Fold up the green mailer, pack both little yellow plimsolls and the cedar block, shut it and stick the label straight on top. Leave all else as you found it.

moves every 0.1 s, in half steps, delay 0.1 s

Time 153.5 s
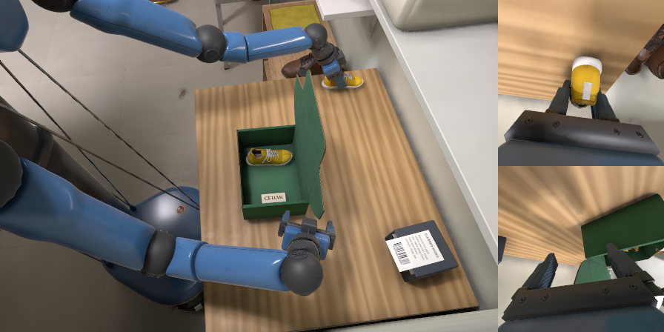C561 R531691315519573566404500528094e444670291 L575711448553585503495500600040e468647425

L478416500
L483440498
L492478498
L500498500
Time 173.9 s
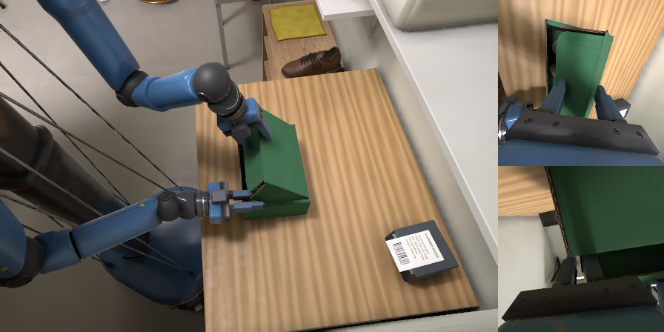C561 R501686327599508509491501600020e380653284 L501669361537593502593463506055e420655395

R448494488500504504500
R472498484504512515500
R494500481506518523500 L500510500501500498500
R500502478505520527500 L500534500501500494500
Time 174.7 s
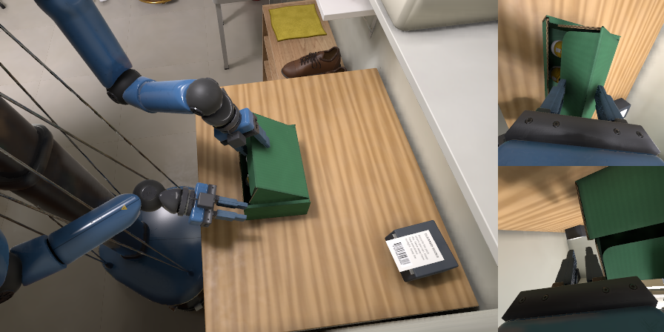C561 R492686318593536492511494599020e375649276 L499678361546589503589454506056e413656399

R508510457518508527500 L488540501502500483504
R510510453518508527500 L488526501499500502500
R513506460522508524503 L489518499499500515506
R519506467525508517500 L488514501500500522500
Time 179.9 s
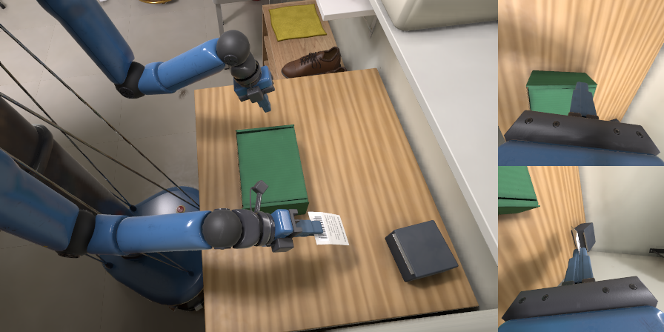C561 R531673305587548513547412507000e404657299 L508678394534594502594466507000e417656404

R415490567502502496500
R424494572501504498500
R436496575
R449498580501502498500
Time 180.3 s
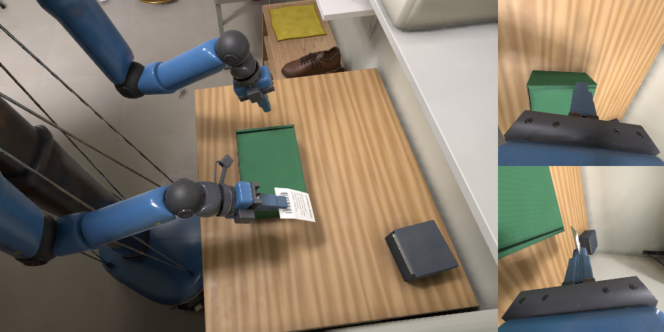C561 R513670320588546511546411506000e386655295 L508678394534594502594466507000e417656404

R461502583501504498500
R466506590501504498500
R470508597501504498500
R476510602
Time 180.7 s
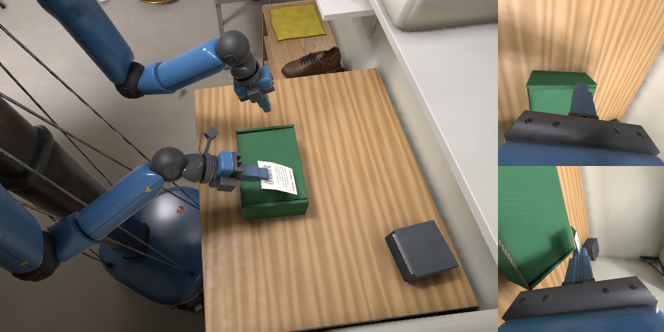C561 R505671340589545509544411504000e388655287 L508678394534594502594466507000e417656404

R482510598501502498500
R489506562
R496502521
hold
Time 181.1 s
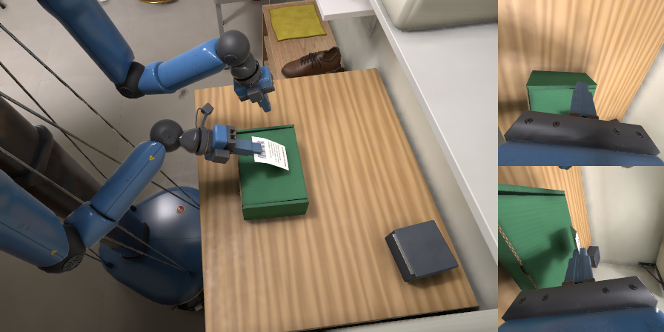C561 R502673356590543507543410503000e398657291 L508678394534594502594466507000e417656404

R499500497
hold
hold
R501504498501500498500 L515506461499500502500
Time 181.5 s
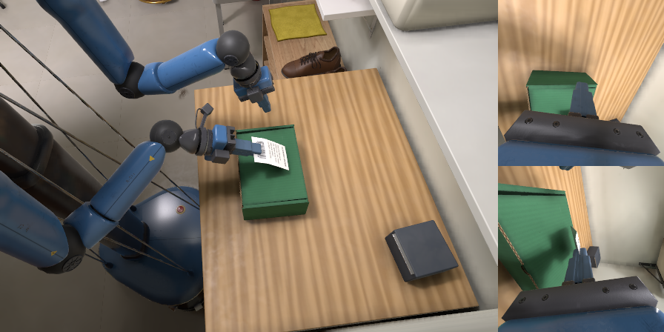C561 R502673356590544508543410503000e398657291 L508678394534594502594466507000e417656404

R501510494 L528510420500498504500
R502522492 L532512409501498507500
R503532495501500498500 L529514414499500506500
R498536499499500497500 L522516424499500506500
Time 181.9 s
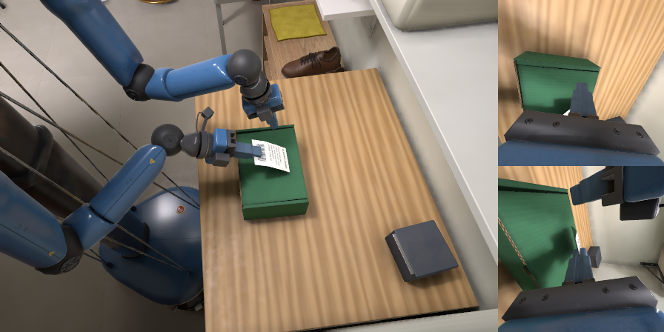C561 R502676355590543508543410503000e397657290 L513680378530595503595470508000e424654400

R493534501500500496500 L517518435499500506500
R490534502500500496500 L513522442498500508500
R490534502500500496500 L511524447498500508500
R491534500 L510528453499502506500
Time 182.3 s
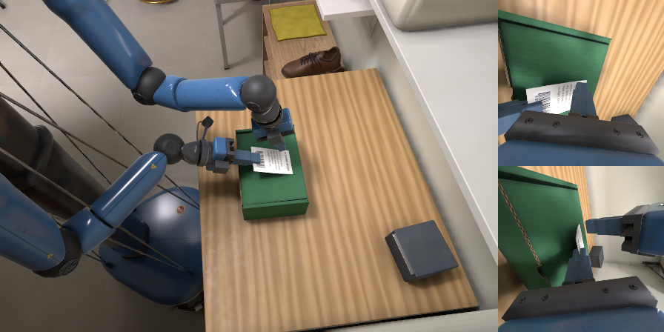C561 R501684355591540508540408503000e397656289 L517685364524597503597475508000e432651393

R492530498 L506532461499500506500
R496518498 L503528477498500504500
L501524494
L499516502
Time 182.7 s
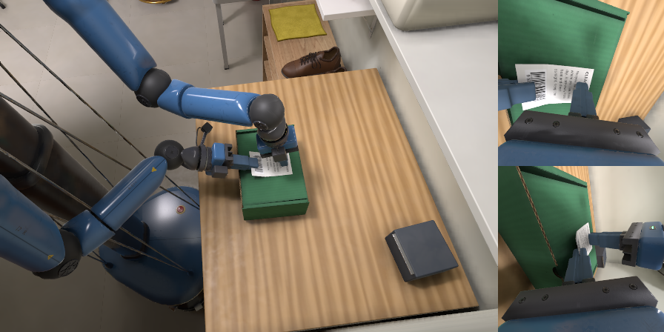C561 R499690355592539508539408503000e397656288 L518691357521598502597479508000e435649390

R500498500500500500514 L499512502
R502494501
R504490500
hold
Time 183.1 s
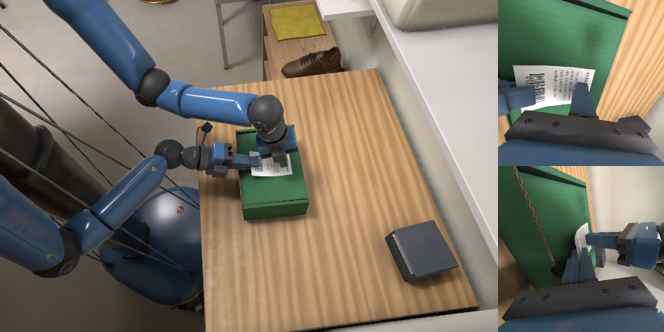C561 R500689355592539507539408503013e397656288 L518692357522598502597478508000e435649390

R498496499
R485494499
R472492497 L499508502
R464490491 L495494502
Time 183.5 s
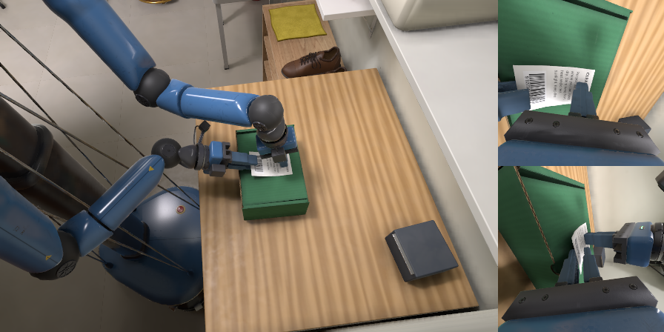C561 R497687355592539508539408503014e396656287 L518692357522598502597478508000e435649390

R464488482501500503511 L487482500
R476486454499500511500 L463482497
R488482425497500519520 L444494497
R497480411498500521500 L455510496
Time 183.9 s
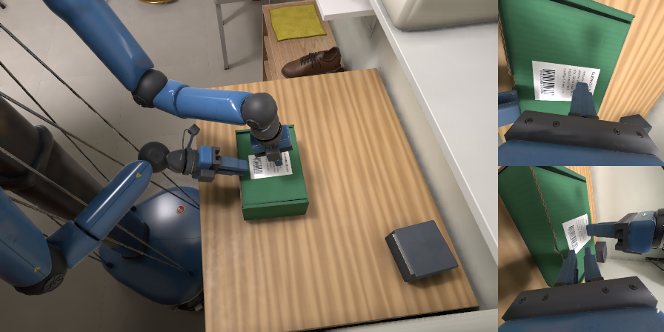C561 R491685347589544508544410503024e392655280 L513689357521598502597479508000e432650391

R502482410499500520511 L479522498
R511486410498500517500 L496522500
R519490409497500514508 L503514499
R524492411497500514500
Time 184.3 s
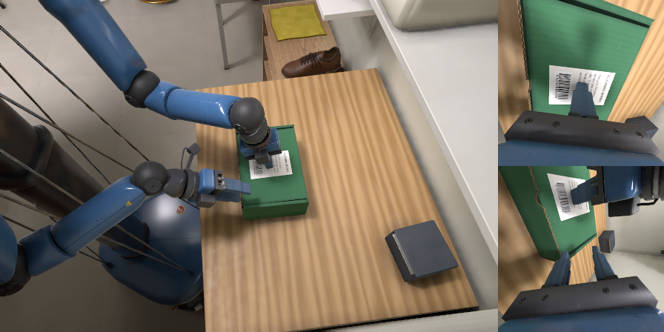C561 R492681327582557507557418504049e378651280 L508692356521598502597478508000e427652392

R526492417498500513500 L503508499
R519496449 L500494500
R507500481 L491480500
L466480497
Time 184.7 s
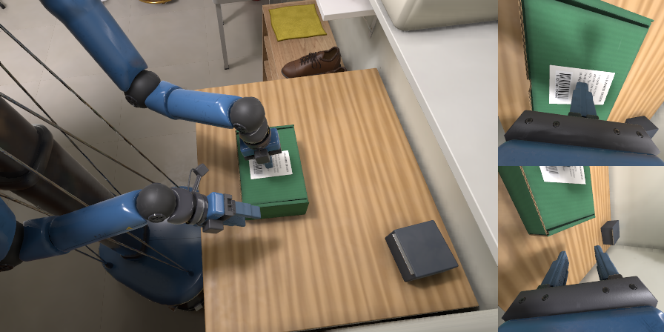C561 R496680313578562507562422505050e373651291 L508691356521598502597479508000e427652392

L445494495
L455512496
R497500501499500502500 L479522498
R502500501 L496522500
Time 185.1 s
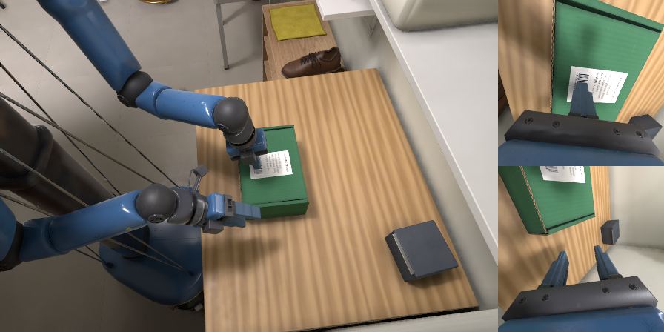C561 R495679313578562507562422505050e373651291 L499691355522598502597478508000e421654394

L503516499
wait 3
R503502499
R505502498
R505502498
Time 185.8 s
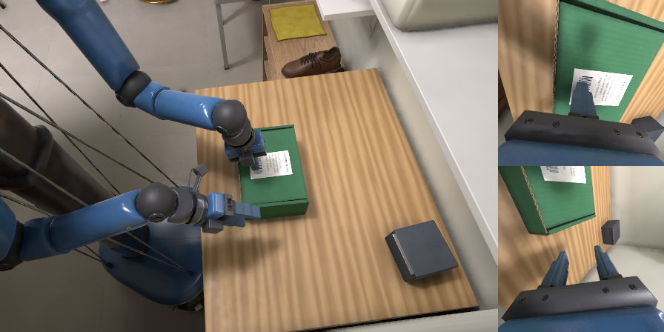C561 R496679313577563507563422505050e373651292 L499693356521598502597479508000e420654395

hold
hold
L503482499499500497512
L500456500499500493522
L497452505501500489500
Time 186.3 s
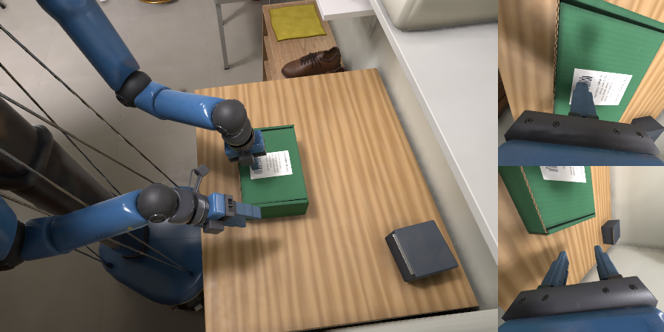C561 R496680313577563507563422505050e373652292 L499691356522598502597478508000e420655395

L493464514501500489525
L489472526500500491500
L488476538502500492510
L489478550502500492500
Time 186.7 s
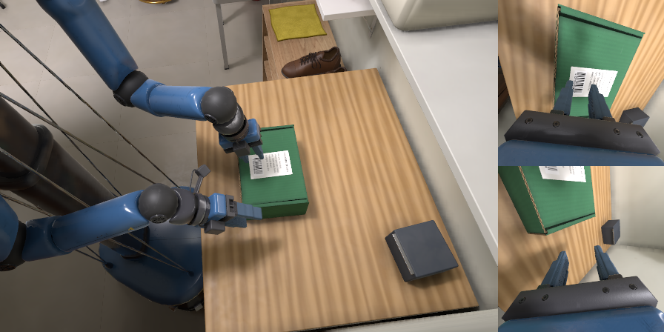C561 R496680313577563507563422505050e373652292 L497683359529596502595471508031e417655397

L489482562500500491509
L488486574500500491500
L485488584503500490510
L482492594503500490500
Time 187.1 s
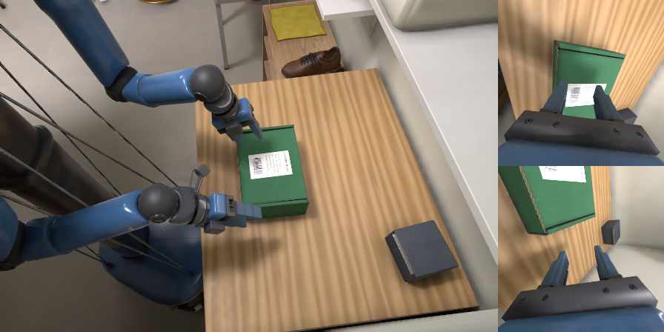C561 R496680313577563507563422505050e373651292 L495679372535594502593465508050e409657403

L481494596502500492500
L488496561
L497500519501498498500
hold
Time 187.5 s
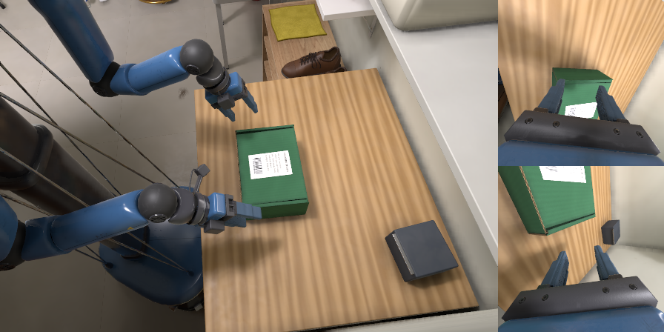C561 R496680313577563507563422505050e373651292 L491677390540591503591460507060e398657407

L501500498
hold
hold
L500500500
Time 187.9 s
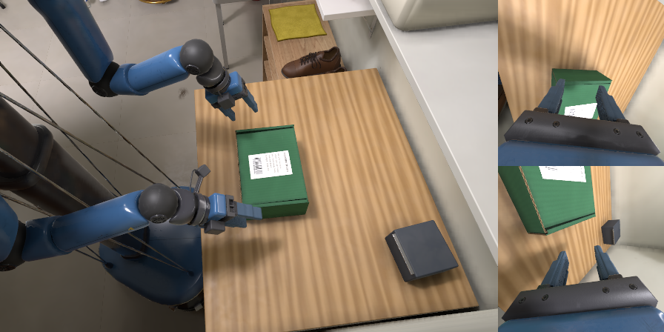C561 R496680313577563507563422505050e373651292 L492677390541591504591459508060e398657407

hold
hold
hold
hold
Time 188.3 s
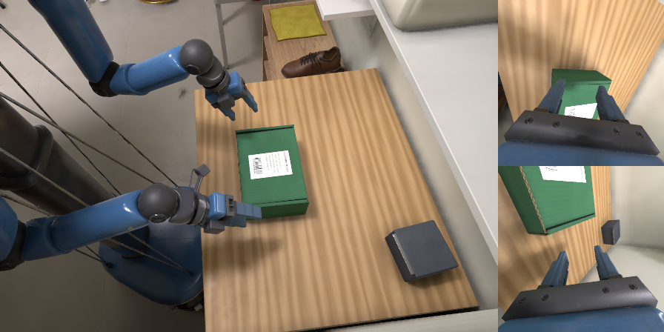C561 R496680313577563507563422505050e373651292 L492677390541591504591459508060e398657407

R500500500
hold
hold
hold
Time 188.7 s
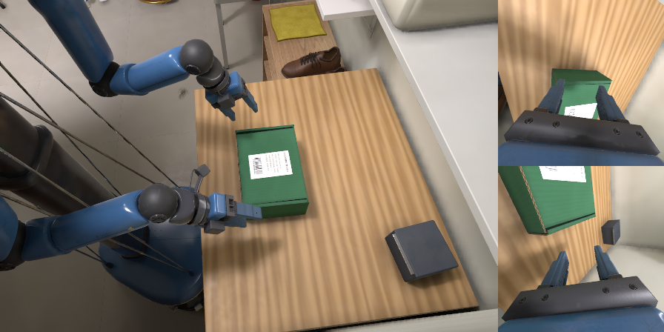C561 R496680313577563507563422505050e373651292 L492677390541591504591459508060e398657407

hold
hold
